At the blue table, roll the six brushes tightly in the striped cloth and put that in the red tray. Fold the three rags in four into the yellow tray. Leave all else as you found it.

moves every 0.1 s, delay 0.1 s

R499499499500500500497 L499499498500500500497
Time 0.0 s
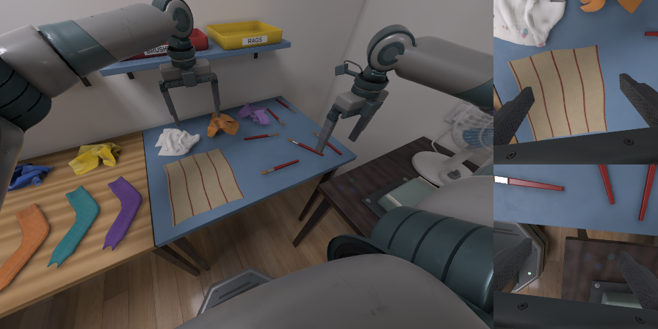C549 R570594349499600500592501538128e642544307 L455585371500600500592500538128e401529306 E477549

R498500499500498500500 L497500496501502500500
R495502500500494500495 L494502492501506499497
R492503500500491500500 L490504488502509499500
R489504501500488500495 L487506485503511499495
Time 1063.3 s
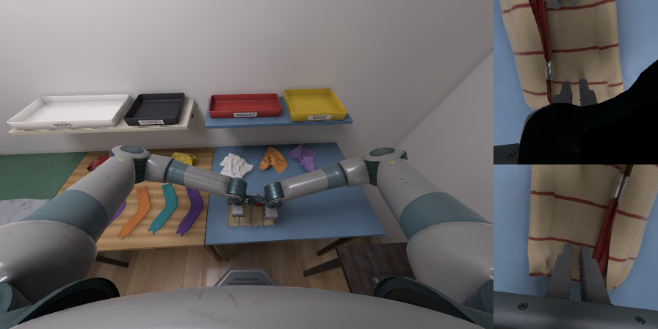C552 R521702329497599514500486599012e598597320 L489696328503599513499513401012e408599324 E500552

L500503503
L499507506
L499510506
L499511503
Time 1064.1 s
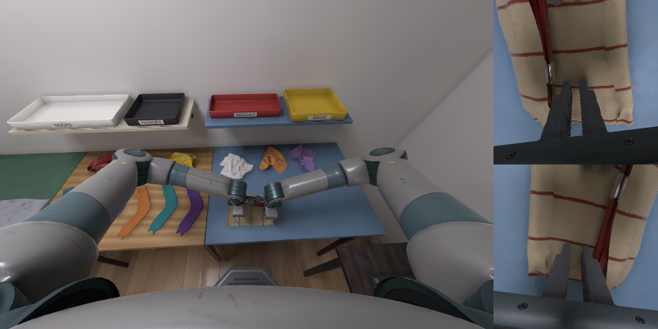C552 R521702329497599514500486599015e598597320 L489701330503599513499513401012e409602323 E500552

R500500502498500500500e497495504 L500500500500500500500
R500501502498500500504 L500499501498500500507
R500500502498500500500 L500499502
R500501502498500500504 L500499503497500499503
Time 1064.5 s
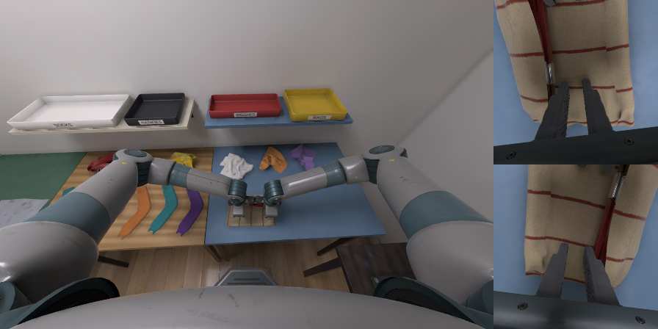C552 R521701330497599511500489599024e598596321 L489702331503599512499512401020e409602323 E500552

R500500503498500500500
R500500503499500500504 L499499502498500500504
R500500503499500500500 L499499501
R500500502499500500503 L500499502498500500503
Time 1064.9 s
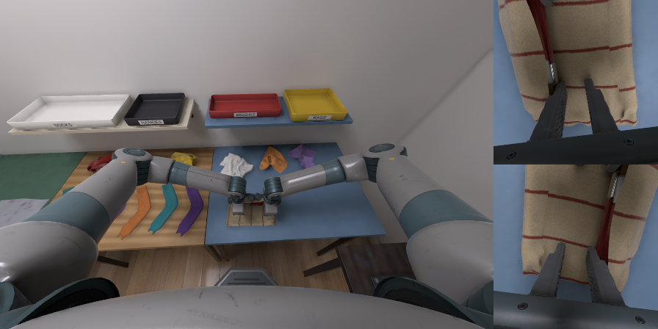C552 R521702331497600509500491600032e597595321 L489701332503599510499510400027e409601323 E500552

R500500502
R500500502 L500500502
hold
hold
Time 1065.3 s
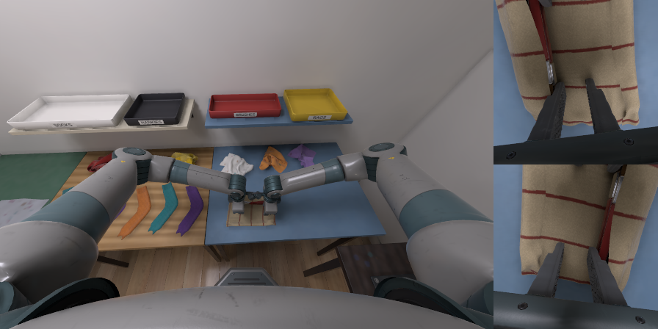C552 R521702332497600507500493600035e597594322 L489702333504600508499508400030e409601323 E500552

hold
R501498497501500500497
R501496495503500501500
R502495494505500500497
